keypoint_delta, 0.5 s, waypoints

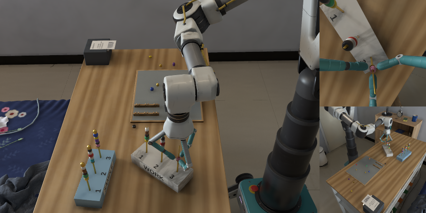R 29 849 691, 1 100 0, 99 -1 -16, 20, tips 0 -17 168, 14 8 168, -14 8 168. Base. Camera 1729, -2 66 75, 100 4 0

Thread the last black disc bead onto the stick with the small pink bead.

R500465500495500500505500500t500498500i502501500m498501500
